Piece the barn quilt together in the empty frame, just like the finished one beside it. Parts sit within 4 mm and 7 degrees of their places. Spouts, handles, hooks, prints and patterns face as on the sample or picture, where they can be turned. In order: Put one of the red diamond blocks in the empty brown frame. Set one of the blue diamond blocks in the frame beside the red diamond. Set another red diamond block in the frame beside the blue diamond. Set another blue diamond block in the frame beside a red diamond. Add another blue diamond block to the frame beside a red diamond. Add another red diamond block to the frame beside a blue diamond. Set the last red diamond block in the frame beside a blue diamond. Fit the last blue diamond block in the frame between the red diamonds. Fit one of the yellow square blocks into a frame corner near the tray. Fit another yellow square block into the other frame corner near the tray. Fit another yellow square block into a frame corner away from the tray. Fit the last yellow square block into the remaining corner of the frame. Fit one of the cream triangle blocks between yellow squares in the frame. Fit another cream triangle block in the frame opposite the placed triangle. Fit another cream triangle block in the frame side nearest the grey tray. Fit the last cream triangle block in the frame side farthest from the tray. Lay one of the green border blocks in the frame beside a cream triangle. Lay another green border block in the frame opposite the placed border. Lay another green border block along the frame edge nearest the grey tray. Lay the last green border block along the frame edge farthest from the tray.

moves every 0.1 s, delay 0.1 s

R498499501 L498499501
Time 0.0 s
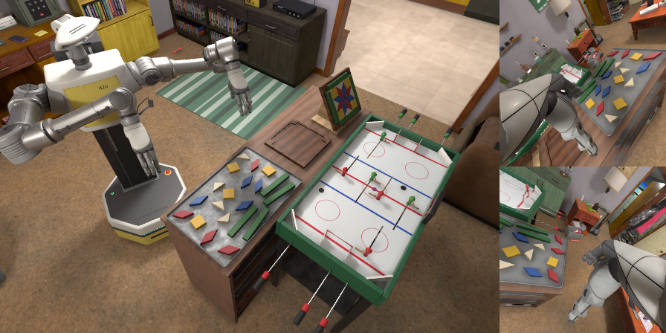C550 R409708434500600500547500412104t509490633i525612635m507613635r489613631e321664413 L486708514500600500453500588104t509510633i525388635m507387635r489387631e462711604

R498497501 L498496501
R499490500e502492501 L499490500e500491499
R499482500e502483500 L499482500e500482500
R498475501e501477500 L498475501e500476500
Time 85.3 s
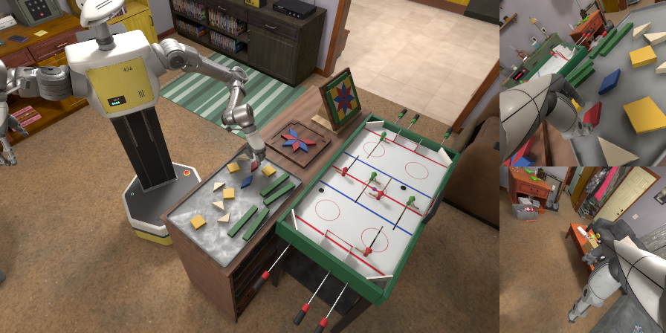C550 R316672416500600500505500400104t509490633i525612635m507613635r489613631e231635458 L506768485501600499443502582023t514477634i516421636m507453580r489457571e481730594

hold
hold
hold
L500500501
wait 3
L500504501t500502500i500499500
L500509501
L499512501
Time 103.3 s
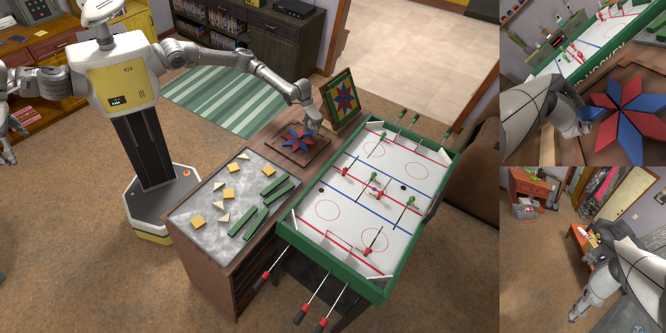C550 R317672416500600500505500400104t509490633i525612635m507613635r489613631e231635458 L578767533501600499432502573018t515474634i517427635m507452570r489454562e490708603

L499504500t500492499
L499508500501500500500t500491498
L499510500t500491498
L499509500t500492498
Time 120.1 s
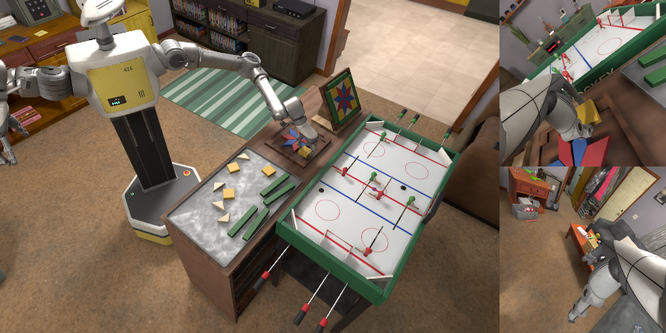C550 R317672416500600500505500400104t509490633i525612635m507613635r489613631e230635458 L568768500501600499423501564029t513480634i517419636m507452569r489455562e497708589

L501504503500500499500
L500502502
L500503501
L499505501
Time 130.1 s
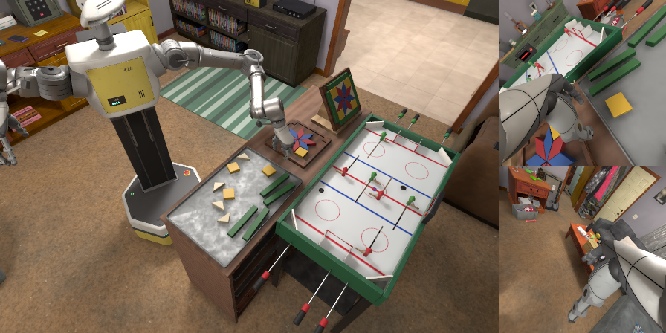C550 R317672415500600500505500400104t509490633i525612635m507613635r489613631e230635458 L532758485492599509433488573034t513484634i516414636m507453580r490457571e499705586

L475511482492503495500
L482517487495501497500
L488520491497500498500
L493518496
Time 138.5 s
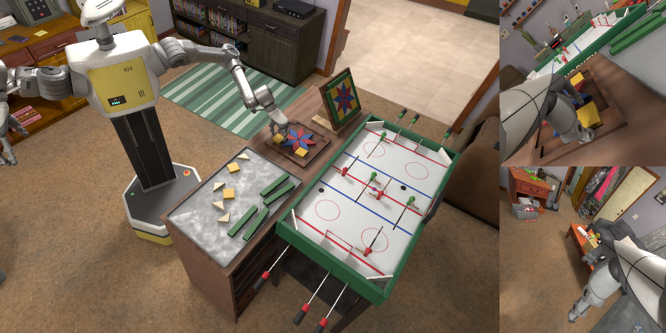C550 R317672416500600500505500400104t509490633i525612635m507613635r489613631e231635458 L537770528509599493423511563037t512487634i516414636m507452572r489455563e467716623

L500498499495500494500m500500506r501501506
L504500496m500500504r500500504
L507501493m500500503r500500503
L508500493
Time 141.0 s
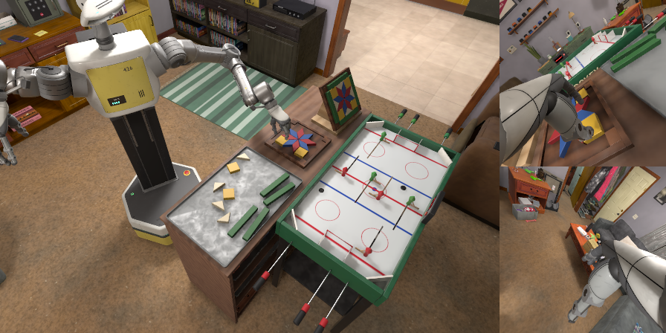C550 R317672416500600500505500400104t509490633i525612635m507613635r489613631e231635457 L536759518510599490430515570034t513484634i516414636m507453580r489456571e476709620

L468484459506511505500
L466492458505511505500
L465497458504512503500
L465500459502512502500
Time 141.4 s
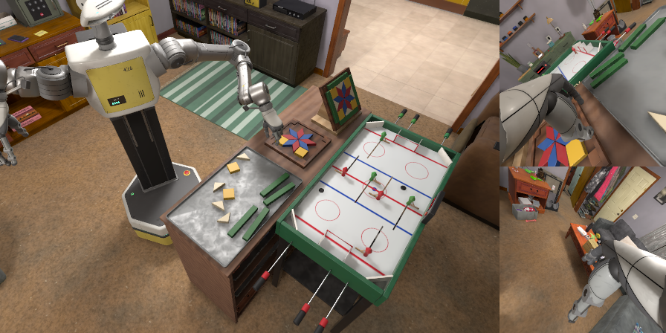C550 R317672415500600500505500400104t509490633i525612635m507613635r489613631e231635458 L523753501503600497442504581034t513484634i516414636m507453580r489456571e488704608

L464503459501511502500
L465506459500510501500
L465507458499510501500
L465508458499511501500
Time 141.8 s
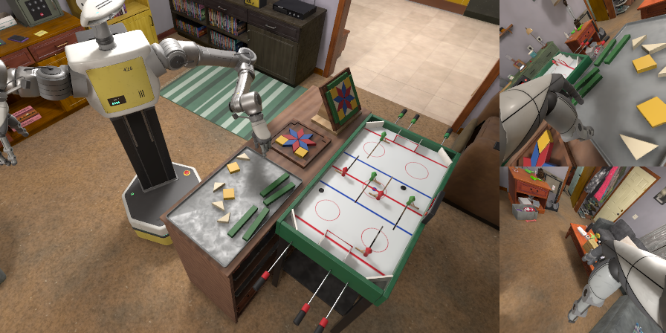C550 R317672416500600500505500400104t509490633i525612635m507613635r489613631e231635458 L508756483501600499455502589034t513484634i516414636m507453580r489456571e494711593

L465509459500511501500
L465509459500510500500
L466509459499510500500
L466510459499510500500
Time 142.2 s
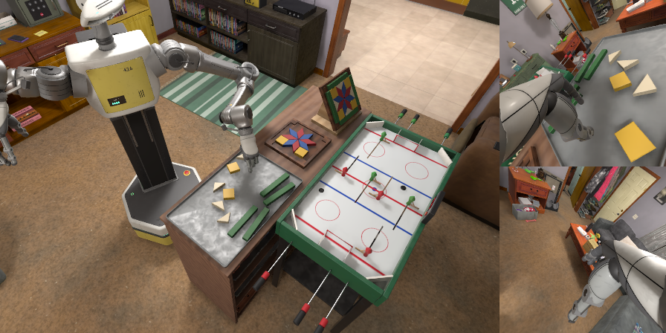C550 R317672416500600500505500400104t509490633i525612635m507613635r489613631e231635458 L494760465501600499469501595034t513484634i516414636m507453580r489456571e495721575

L467511461499509501500
L470511465500508501500
L475510471500507500500
L481509477499506500500
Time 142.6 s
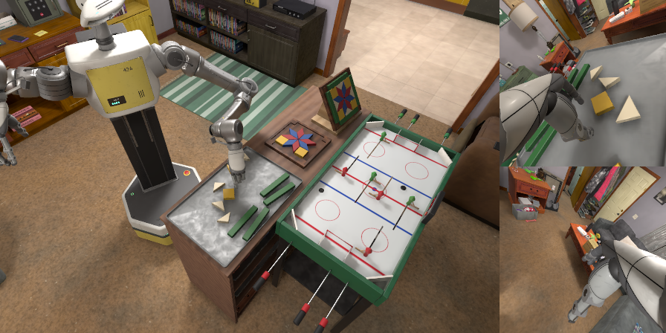C550 R316672415500600500505500400104t509490633i525612635m507613635r489613631e230635458 L481765449500600499482501598034t513484634i516414636m507453580r489456571e493729559

L487509485499504500500
L492507492
L496504497
hold
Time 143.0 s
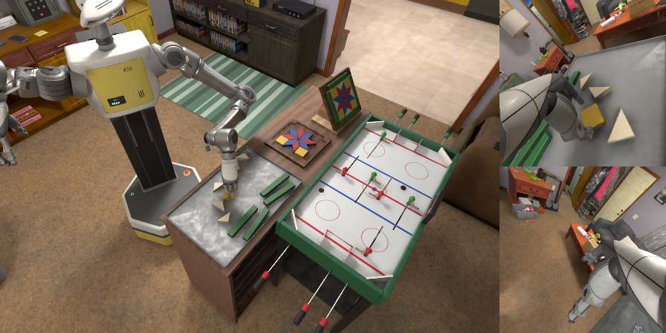C550 R316672416500600500505500400104t509490633i525612635m507613635r489613631e230635458 L476768443500600499487501599034t513484634i516414636m507453580r489456571e491731554

hold
hold
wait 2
L501499502
hold
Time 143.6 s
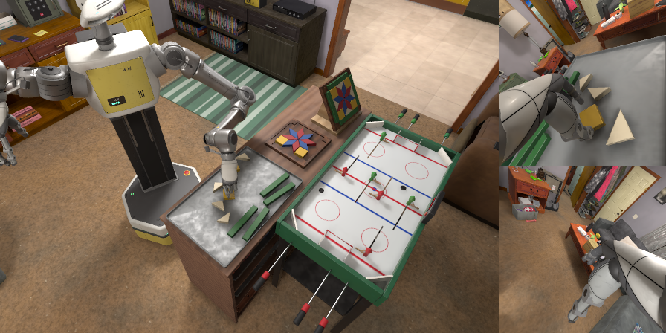C550 R316672415500600500505500400104t509490633i525612635m507613635r489613631e230635458 L476769443500600499486501599034t513484634i516414636m507453580r489456571e491732554

L501500501
hold
L500499501
L500499501t500502500i500499500
L500503501
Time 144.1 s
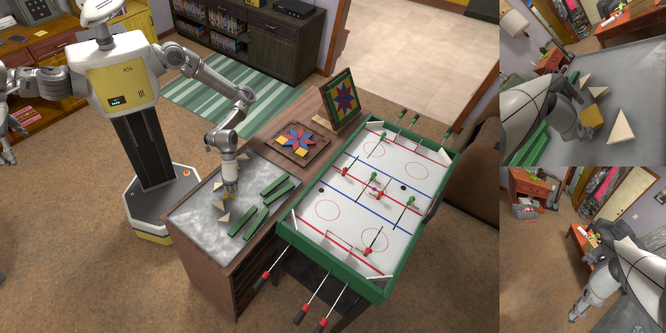C550 R316672415500600500505500400104t509490633i525612635m507613635r489613631e230635458 L476769443500600499486501599034t513484634i516414636m507453580r489456571e491731554

L500508501
L500511501
L500511501
L499510501
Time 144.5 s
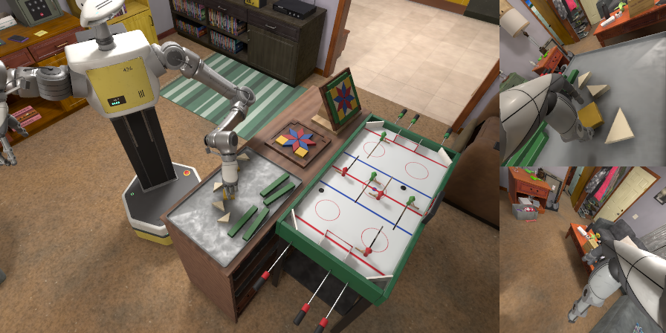C550 R316672415500600500505500400104t509490633i525612635m507613635r489613631e230635458 L476772443500600499486501599036t513485634i516413636m507453580r489456571e490733555

L499507501
L500504501
hold
hold
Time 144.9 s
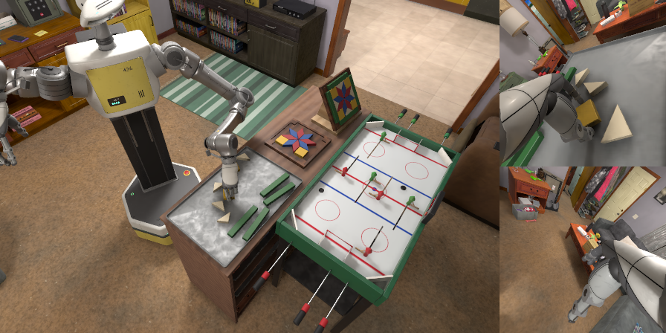C550 R316672415500600500505500400104t509490633i525612635m507613635r489613631e230635458 L476775443500600499486501599036t513485634i516413636m507453580r489456571e489734555

hold
Lt500497500i500504500
Lt501496500i500505500
Li500505500
Lt500497500i500506500
Lt500497500i500506499
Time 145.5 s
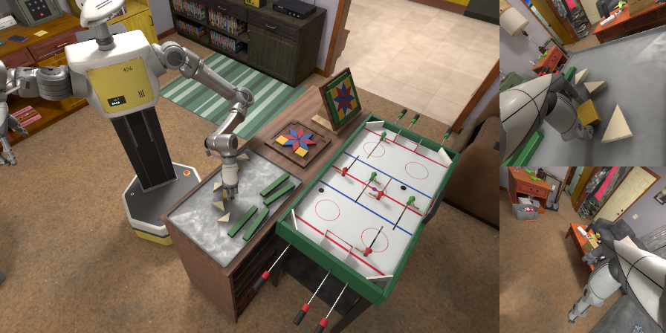C550 R316672415500600500505500400104t509490633i525612635m507613635r489613631e230635458 L476775443500600499486501599030t513482634i516418636m507453580r489456571e489734555

Lt500498500i501504499
Lt500493499i501507499m500500497r500500497
Lt500493499
Lt500492499i500508499m500500496r500500497
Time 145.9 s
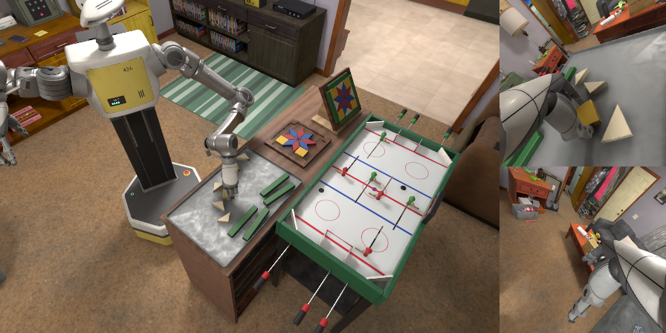C550 R316672415500600500505500400104t509490633i525612635m507613635r489613631e230635458 L476775443500600499486501599029t513482634i517420636m507453578r489456569e489734555

Lt500492499m500500497r500500497
Lt500492499m500500497r500500497
Lt500492499m500500497r500500497
hold
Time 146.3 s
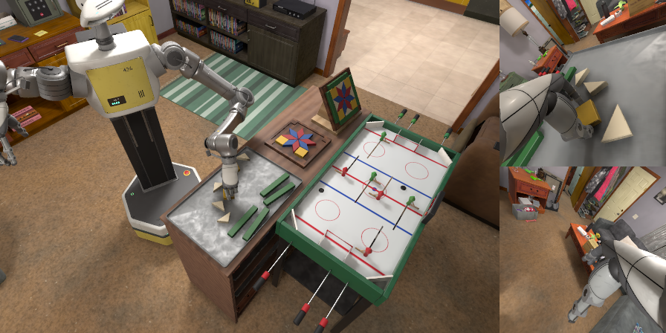C550 R316672415500600500505500400104t509490633i525612635m507613635r489613631e230635458 L476775443500600499486501599029t513482634i516420636m507453574r489456565e489734555

L500494502t500493499m500500497r500499498
L500485503500499500500
L502476506502494500500
L505472511503489501500t500492499m500499498r500499498
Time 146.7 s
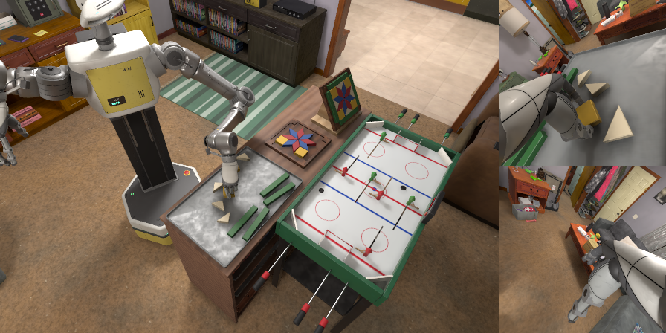C550 R316672416500600500505500400104t509490633i525612635m507613635r489613631e230635458 L477770444500600500483501599029t513482634i516420635m507453571r489455563e490732555

L509471518505485502500
L513473524506483502500
L519476531506483502500t500493499
L525478539507484502500
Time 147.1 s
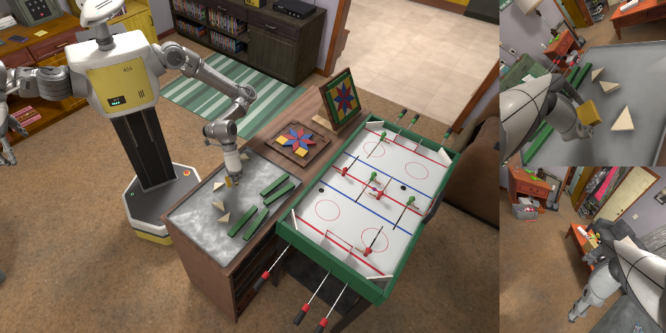C550 R316672415500600500505500400104t509490633i525612635m507613635r489613631e230635458 L482759453497600506461493592030t513482634i516420635m507451569r489454561e493729558

L530480544507486503500
L532483546506489503500t500492499e512472536
L533487546505492503500t500492499
L534489546505494502500t500492499
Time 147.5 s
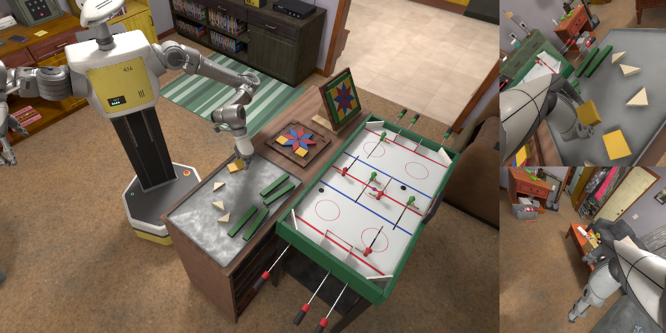C550 R316672416500600500505500400104t509490633i525612635m507613635r489613631e230635458 L494752472491599513447484583030t513482634i516420635m507451569r489454561e497718573

L535492546504496502500t500492499
L535494545503497502500t500492499
L535496545503498501500t500492499
L536498545t500492499
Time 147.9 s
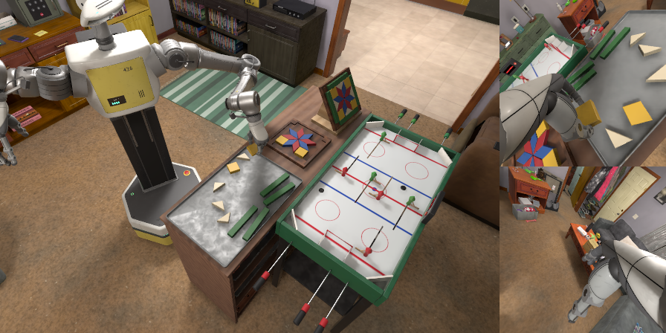C550 R317672416500600500505500400104t509490633i525612635m507613635r489613631e230635458 L509749492487598517444479580030t513482634i516420635m507451569r489454561e497706592

L536500545t500492499
L535502545499500499500t500492499e484489535
L535504544498500498500t500492499
L536506545496499496500t499492499
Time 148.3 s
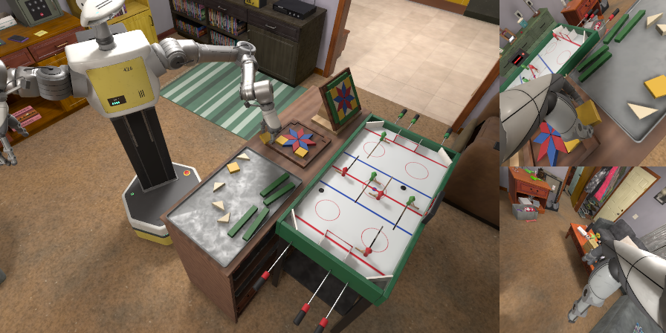C550 R317672416500600500505500400104t509490633i525612635m507613635r489613631e230635458 L524750510488598515443480580030t513482634i516420635m507451569r489454561e490700608

L535508545495498495500t499492499
L535510545495496495500t499492499
L534512543495493495500t499492499
L534514543495491495500t499492499
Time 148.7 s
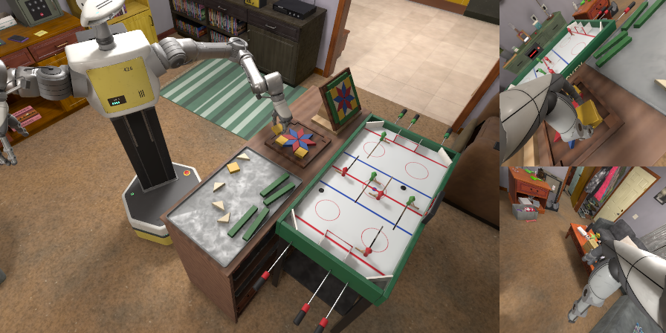C550 R317672416500600500505500400104t509490633i525612635m507613635r489613631e231635458 L539755529493600507438490578030t513482634i516420635m507451569r489454561e479703619

L533515542496490495500t499492499
L532516540496489496500t499492499
L528515534497490496500t499492499
L523515528498492497500t499492499
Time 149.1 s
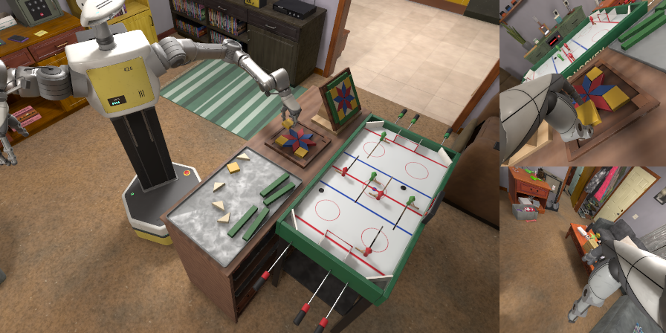C550 R317672416500600500505500400104t509490633i525612635m507613635r489613631e231635458 L553761545498600500427499568030t513482634i516420635m507451569r489454561e472708623

L516513519499494497500t499492499
L509511511500496498500t499492499
L504508505500498499500t499492499
Lt499492499
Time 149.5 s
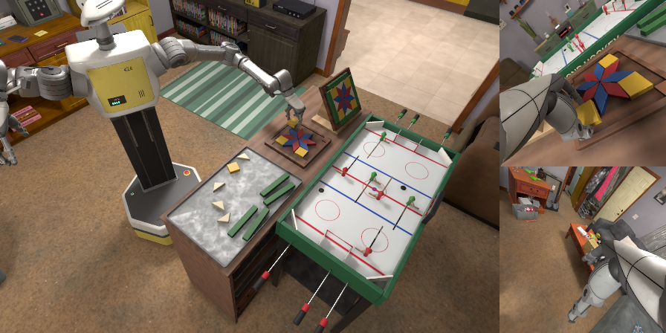C550 R317672416500600500505500400104t509490633i525612635m507613635r489613631e231635457 L558766551500600499423501564030t513482634i516420635m507451569r489454561e471711623

Lt499492499
Lt499492499
Lt499492499
Lt499492499
Lt499492499
L498498500t499492499
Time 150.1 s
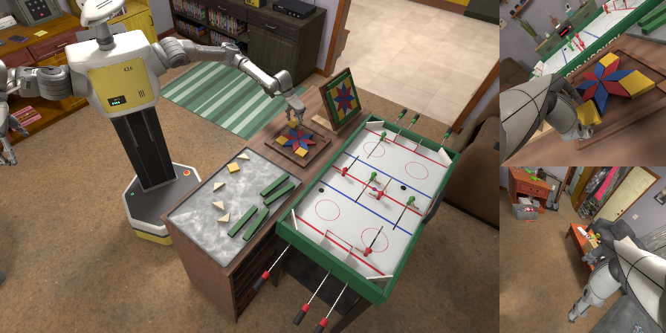C550 R317672416500600500505500400104t509490633i525612635m507613635r489613631e231635457 L559767551501600499423501564030t513482634i516420635m507451569r489454561e471712623

Lt499492499
Lt499492499
Lt499492499
Lt499492499
Lt499492499i501508499
L499502501t499492499
L499505500t499492499
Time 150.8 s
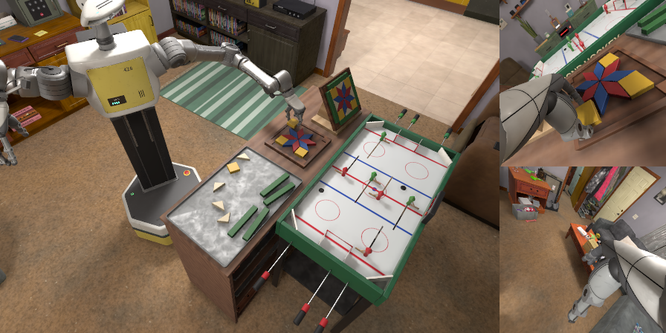C550 R317672416500600500505500400104t509490633i525612635m507613635r489613631e231635457 L558767551501600499423501564030t513482634i516420636m507451569r489454561e470712623

L498506499t499493499
L497505499t499493499
L497503499t499493499
L498502499t499492499i501507499
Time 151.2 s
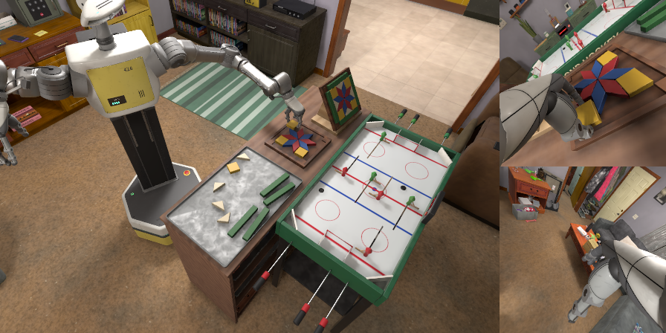C550 R317672416500600500505500400104t509490633i525612635m507613635r489613631e231635457 L558769550501600499423501564030t513482634i516421636m507451569r489454561e470713622

L499503500t499492499
L499505501t499492499
L499505501t499492499
L499503501t499492499
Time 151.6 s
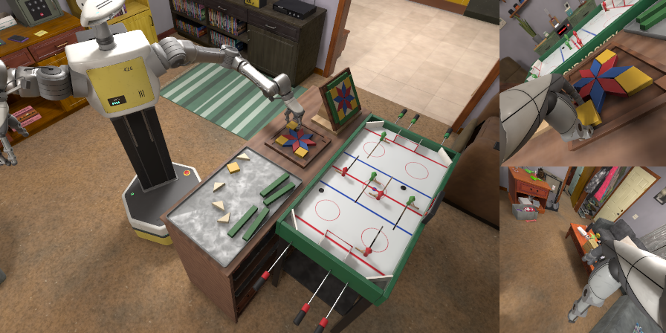C550 R317672416500600500505500400104t509490633i525612635m507613635r489613631e231635457 L558772550501600499423501564030t513482634i516421636m507451569r489454561e470715621

L499501501t499492499
Lt499492499
L499499500t499493499
Lt499493499
Lt499494499i501505499
Lt500498500i500502500
Lt500501500i500499500
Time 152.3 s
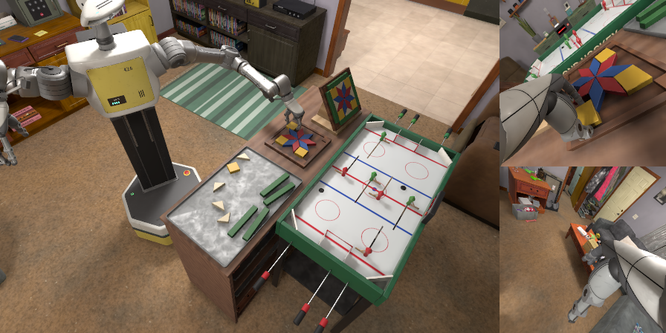C550 R317672416500600500505500400104t509490633i525612635m507613635r489613631e231635457 L558772550501600499423501564030t513482634i517420636m507451569r489454561e470715621

hold
Lt500501500i500499500
Lt500501500i500499500
Lt499503500i500497500
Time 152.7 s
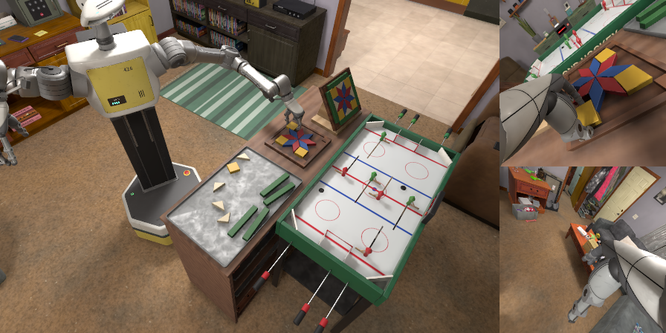C550 R317672416500600500505500400104t509490633i525612635m507613635r489613631e231635457 L558772550501600499423501564032t513484634i516419636m507451569r489454561e470715621

Lt499504500
hold
Lt500501500
Lm500500501
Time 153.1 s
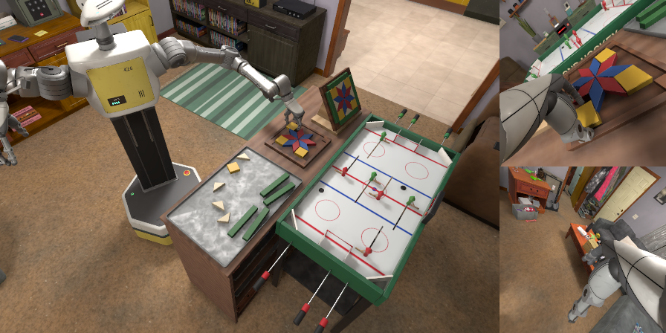C550 R317672416500600500505500400104t509490633i525612635m507613635r489613631e231635457 L558772550501600499423501564037t512487634i516416636m507451569r489454561e470715621

L498496502497500497500
L497493502494500493500
L496493502492500491500t500499500i500498500m500501504r500501504
L496495502493500491500t500498500m500501506r500501506
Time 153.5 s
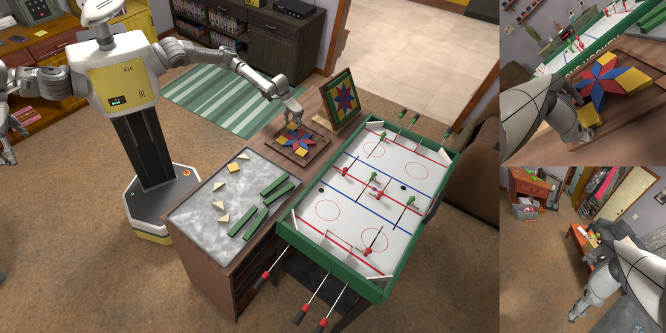C550 R317672416500600500505500400104t509490633i525612635m507613635r489613631e231635458 L557770550509599492423511563037t512487634i516415636m507452571r489455562e464718623

L499498499495500494500t500497500m500500506r500501506
L504499496m500500506r500501505
L507500494r500501504
L507500493
